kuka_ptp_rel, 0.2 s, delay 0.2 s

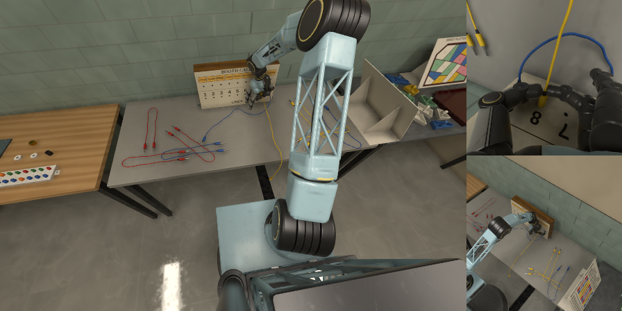R joints 16 45 20 90 -45 43 -72, 850 -115 73, 19 -27 -94, -16 94 -30, 2, tips 0 -15 156, 30 94 176, 0 11 159, -30 96 176. Torso joints 494. Base. Camera 7 193 781, 52 -8 -85, -14 -99 0

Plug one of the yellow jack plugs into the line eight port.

GRIP(0.0)
